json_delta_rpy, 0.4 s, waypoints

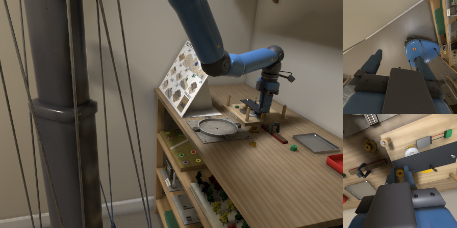R 529 -468 928, 0 0 -100, 84 54 0, 24. L 338 416 974, 0 0 -100, 0 -100 0, 94. Base. Camera -678 -551 1367, 85 36 -39, 40 -92 4

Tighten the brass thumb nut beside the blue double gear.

{"right": {"position": {"x": 0.3, "y": 0.0, "z": 1.7}, "rotation": {"roll": 0.0, "pitch": 0.0, "yaw": -50.3}, "grip": 0.00}, "left": {"position": {"x": -0.4, "y": 0.3, "z": 0.2}}, "base": {"forward": 0.1, "left": -0.1, "turn_left": 0.0}}
